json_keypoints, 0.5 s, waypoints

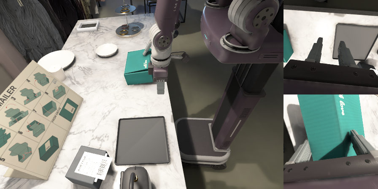R 397 -79 85, 54 47 -70, 79 1 61, 94. L 336 271 183, 0 -1 -100, 0 100 -1, 40. Base. Camera 325 761 663, 13 -68 -73, -99 -10 -8
{"right": {"points": [332.3, -135.8, 168.9, 351.6, -79.7, 50.0, 441.6, -78.3, 119.9]}, "left": {"points": [336.1, 271.3, 302.5, 336.2, 300.9, 182.4, 336.2, 240.4, 182.7]}, "base": [0.0, 0.0, 0.000]}

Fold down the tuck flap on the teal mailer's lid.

{"right": {"points": [337.1, -132.8, 163.9, 337.7, -78.0, 42.9, 437.4, -75.9, 98.1]}, "left": {"points": [337.7, 270.8, 302.5, 337.8, 295.2, 182.3, 337.9, 244.7, 182.7]}}
